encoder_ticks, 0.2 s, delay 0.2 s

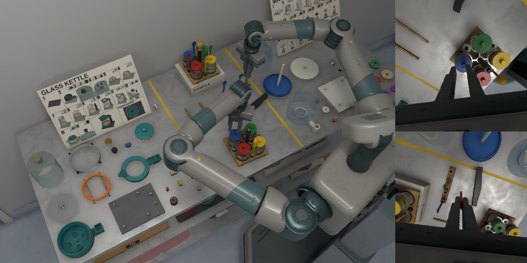R joints 99 34 -92 88 -82 93 -31, 665 -194 964, -1 0 -100, -100 7 1, 6. L joints 94 21 -91 110 -86 89 29, 524 26 911, 0 0 -100, -86 -50 0, 25. Torso joints 630. Base. Camera 12 711 2291, 38 -35 -86, -68 -73 0
3178,2431,997,3054,1113,3104,1693,6,3123,2286,1011,3298,1070,3062,2380,25,630,0,0,2048

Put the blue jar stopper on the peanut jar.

3178,2431,997,3053,1113,3104,1693,0,3108,2329,1003,3218,1054,3058,2363,25,629,0,0,2048
